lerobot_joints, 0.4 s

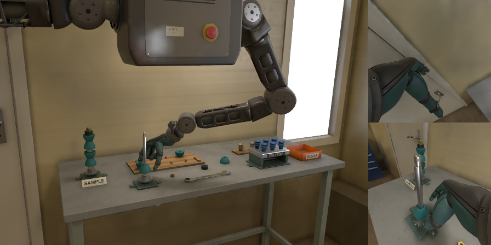R joints -7 36 -60 113 9 -33 46, 216 30 74, -24 43 -87, 88 48 -1, 41, tips 15 8 124, 15 85 126, 7 44 74, -10 41 66. L joints 18 85 14 115 83 -88 24, 456 444 598, 0 0 -100, -100 0 0, 96, tips 15 12 123, 21 -106 124, 4 -106 125, -13 -107 122. Torso joints 564. Base. Camera -863 361 509, 89 -40 -23, -41 -91 1
{"right_j1.pos": -7.4, "right_j2.pos": 35.5, "right_j3.pos": -59.7, "right_j4.pos": 113.0, "right_j5.pos": 9.1, "right_j6.pos": -32.6, "right_j7.pos": 45.6, "right_grip.pos": 43, "right_thumb_x.pos": 15.2, "right_thumb_y.pos": 8.1, "right_thumb_z.pos": 124.3, "right_index_x.pos": 15.2, "right_index_y.pos": 85.1, "right_index_z.pos": 125.7, "right_middle_x.pos": 6.6, "right_middle_y.pos": 43.6, "right_middle_z.pos": 74.0, "right_ring_x.pos": -9.9, "right_ring_y.pos": 40.5, "right_ring_z.pos": 66.1, "left_j1.pos": 18.5, "left_j2.pos": 84.7, "left_j3.pos": 14.0, "left_j4.pos": 115.1, "left_j5.pos": 83.5, "left_j6.pos": -88.0, "left_j7.pos": 23.7, "left_grip.pos": 100, "left_thumb_x.pos": 15.0, "left_thumb_y.pos": 12.0, "left_thumb_z.pos": 123.1, "left_index_x.pos": 21.1, "left_index_y.pos": -105.6, "left_index_z.pos": 124.2, "left_middle_x.pos": 4.0, "left_middle_y.pos": -106.2, "left_middle_z.pos": 125.3, "left_ring_x.pos": -12.6, "left_ring_y.pos": -106.9, "left_ring_z.pos": 121.5, "t1.pos": 563.9, "forward.pos": 0.0, "left.pos": 0.0, "turn_left.pos": 0.0}

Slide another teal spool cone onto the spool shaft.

{"right_j1.pos": 1.7, "right_j2.pos": 39.4, "right_j3.pos": -57.8, "right_j4.pos": 110.3, "right_j5.pos": 19.7, "right_j6.pos": -31.4, "right_j7.pos": 46.5, "right_grip.pos": 43, "right_thumb_x.pos": 15.1, "right_thumb_y.pos": 8.2, "right_thumb_z.pos": 124.3, "right_index_x.pos": 15.2, "right_index_y.pos": 85.7, "right_index_z.pos": 125.6, "right_middle_x.pos": 6.6, "right_middle_y.pos": 43.8, "right_middle_z.pos": 73.6, "right_ring_x.pos": -9.9, "right_ring_y.pos": 40.5, "right_ring_z.pos": 66.3, "left_j1.pos": 18.5, "left_j2.pos": 84.6, "left_j3.pos": 14.0, "left_j4.pos": 115.1, "left_j5.pos": 83.4, "left_j6.pos": -88.0, "left_j7.pos": 23.7, "left_grip.pos": 100, "left_thumb_x.pos": 15.0, "left_thumb_y.pos": 12.0, "left_thumb_z.pos": 123.1, "left_index_x.pos": 21.1, "left_index_y.pos": -105.6, "left_index_z.pos": 124.2, "left_middle_x.pos": 4.0, "left_middle_y.pos": -106.2, "left_middle_z.pos": 125.3, "left_ring_x.pos": -12.6, "left_ring_y.pos": -106.9, "left_ring_z.pos": 121.5, "t1.pos": 564.0, "forward.pos": 0.0, "left.pos": 0.1, "turn_left.pos": 0.0}
